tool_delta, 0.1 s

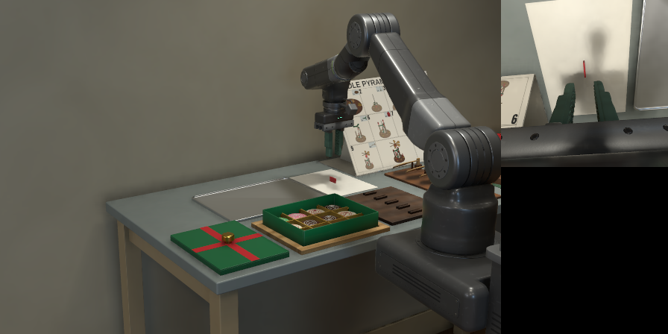R 239 588 2106, 0 100 0, -84 0 -54, 23. Base. Camera 685, 0 29 96, 100 1 0

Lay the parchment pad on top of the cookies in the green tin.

R500500516 B500500500
